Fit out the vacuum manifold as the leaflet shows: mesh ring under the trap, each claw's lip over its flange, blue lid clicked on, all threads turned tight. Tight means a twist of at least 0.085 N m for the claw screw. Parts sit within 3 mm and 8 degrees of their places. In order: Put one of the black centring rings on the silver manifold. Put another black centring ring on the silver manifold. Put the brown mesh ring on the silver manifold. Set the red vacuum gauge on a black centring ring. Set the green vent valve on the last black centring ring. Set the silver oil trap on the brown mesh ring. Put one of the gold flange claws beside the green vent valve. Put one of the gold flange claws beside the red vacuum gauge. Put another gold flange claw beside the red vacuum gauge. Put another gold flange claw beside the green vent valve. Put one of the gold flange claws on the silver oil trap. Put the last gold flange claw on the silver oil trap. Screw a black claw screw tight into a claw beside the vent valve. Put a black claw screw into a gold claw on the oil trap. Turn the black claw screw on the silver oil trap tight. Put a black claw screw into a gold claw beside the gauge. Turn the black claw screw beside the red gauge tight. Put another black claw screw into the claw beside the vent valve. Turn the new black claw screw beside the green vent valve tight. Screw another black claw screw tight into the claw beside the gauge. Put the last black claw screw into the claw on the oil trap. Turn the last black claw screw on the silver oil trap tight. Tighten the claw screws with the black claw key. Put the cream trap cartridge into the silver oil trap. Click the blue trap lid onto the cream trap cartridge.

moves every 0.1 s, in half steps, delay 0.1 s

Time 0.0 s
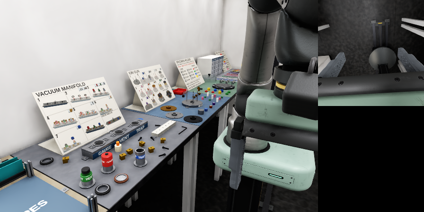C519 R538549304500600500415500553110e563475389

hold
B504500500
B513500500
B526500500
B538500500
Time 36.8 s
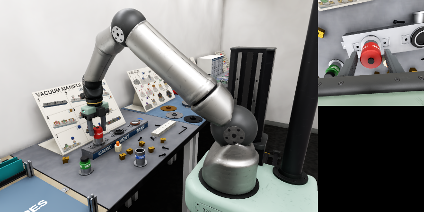C519 R431600465500600500559500581055e480494404

R499436493
R498452472500498500500
R496476446
R495490416500496500500
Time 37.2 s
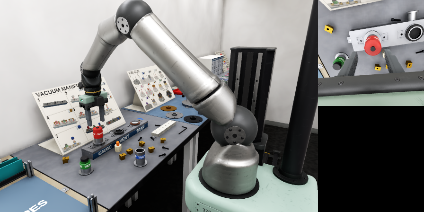C519 R430589460500600500558500581055e485488399

R494498395499494499500
R491500387499492499500
R491502392500494500500
R495508414500496500500
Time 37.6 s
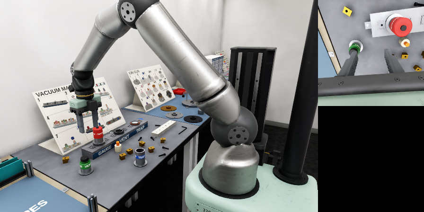C519 R428588438500600500554500584055e489482387

R496520438500496500500
R497546467
R499566487
R499560499
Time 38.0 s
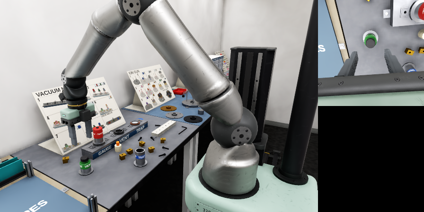C519 R428595426500600500553500585055e487484383

R499540501
R501520501
R500506500
hold
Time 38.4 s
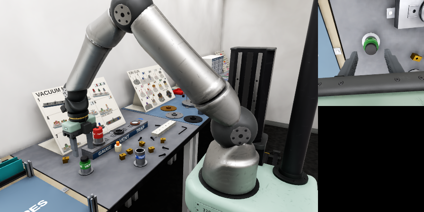C519 R428603426500600500553500585055e484487384

hold
R500516500
R500534500
R500548500
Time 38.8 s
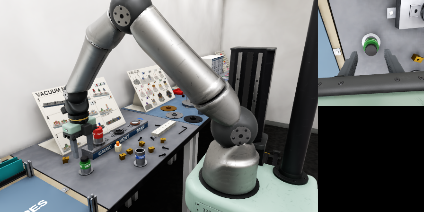C519 R428607426500600500553500585055e482488385

R500552500
R500548500
R500538500
R500520500
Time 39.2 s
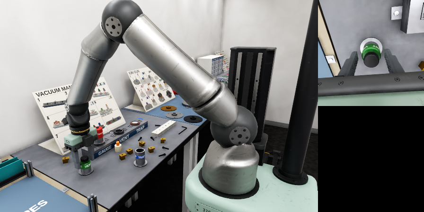C519 R428617426500600500553500585055e477493387

R500506500
hold
hold
R500500500500500500460
R500500500500500500460
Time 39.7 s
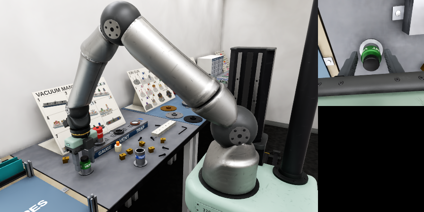C519 R428618426500600500553500585040e477494387

R500500500500500500460
hold
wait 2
R500484500
R500466500
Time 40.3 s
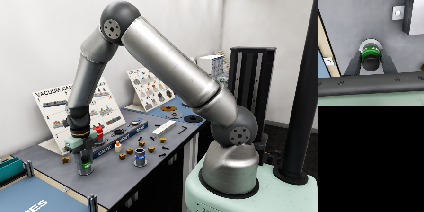C519 R428617426500600500553500585038e477493387

R500442500
R500422500
R501412504
R504412513
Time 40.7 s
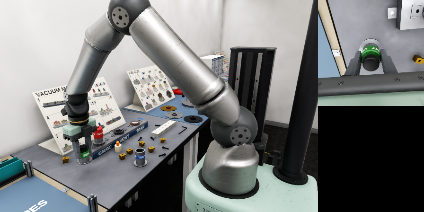C519 R428601426499600500553500585038e485486384

R509418533499504499500
R516428554500506500500
R525452581500508500500
R529474600500510500500
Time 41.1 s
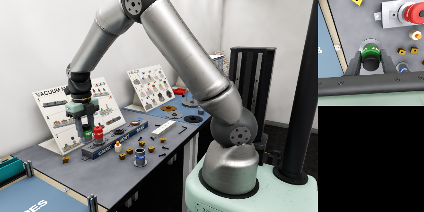C519 R431586438500600500556500583038e491481388

R531492608500512500500
R533498610500512500500
R534498611500512500500
R533500613501512501500
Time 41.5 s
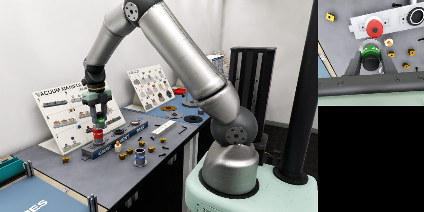C519 R439585462500600500563500577038e489485400

R533502610501512501500
R531508605501510499500
R527528593501510499500
R522550576501508501500e480546552
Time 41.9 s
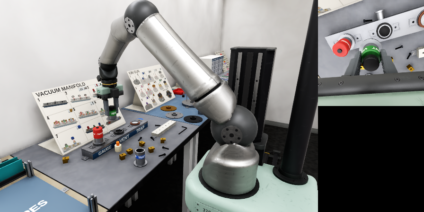C519 R446588485500600500570500572038e486492414

R514568550
R506574524501502501500
R501560507
R501540501
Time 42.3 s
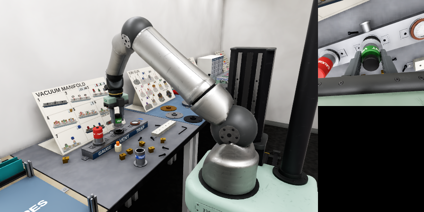C519 R448603493499600500571500570038e483501421

R500520500
hold
hold
hold
hold
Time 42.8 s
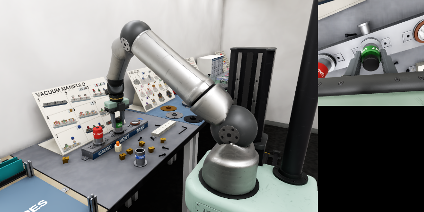C519 R448605493499600501571500570038e482502421

R501502499
R501506499
R500508500
hold
hold
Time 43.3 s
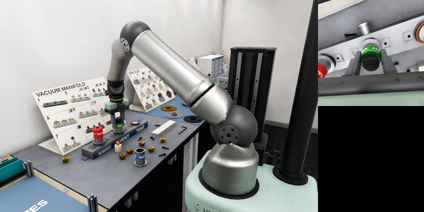C519 R448607493499600501571500570038e482502422

R500500500500500500516
hold
hold
hold
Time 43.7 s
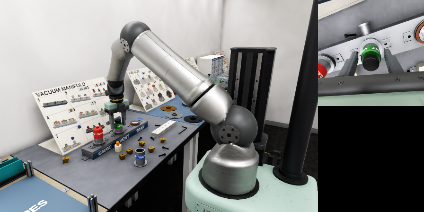C519 R448607493499600501571500570054e482502422

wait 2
R500484500
R501466499
R502446496
R504438490
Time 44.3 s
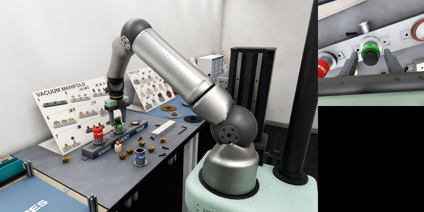C519 R448600492499600501571500570054e484499420

R518456469500502500500
R532480444499504499500
R546492420499506499500
R556498405500506500500
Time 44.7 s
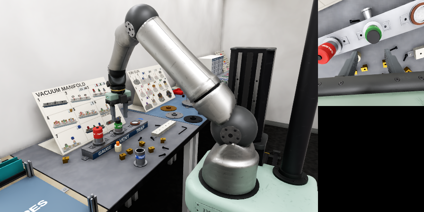C519 R454593481499600500573500568054e489489411

R560500398500506500500
R559500397499506499500
R559500397499506499500
R560498398499506499500
